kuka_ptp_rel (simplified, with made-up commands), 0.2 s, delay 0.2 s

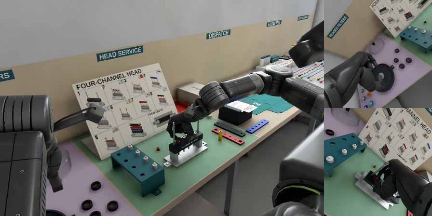R joints 104 26 -88 110 59 -79 79, 506 1 926, 3 8 -100, 98 17 4, 3, tips 18 34 106, 18 58 108, 6 45 62, -10 43 55, -22 42 50. L joints 128 85 -87 107 93 -83 14, 440 422 1052, 0 0 -100, -98 17 0, 17, tips 17 -24 107, 17 -69 108, 6 -44 74, -10 -40 66, -21 -39 60. Torso joints 197. Base. Camera -2 487 1390, 70 -57 -43, -65 -76 -4

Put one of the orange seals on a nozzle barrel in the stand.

R: GRIP(9.2)
R: SET_thumb({thumb_x 0.0, thumb_y -2.8, thumb_z 0.8})
R: SET_index({index_x 0.0, index_y 2.2, index_z -1.0})
L: GRIP(17.6)
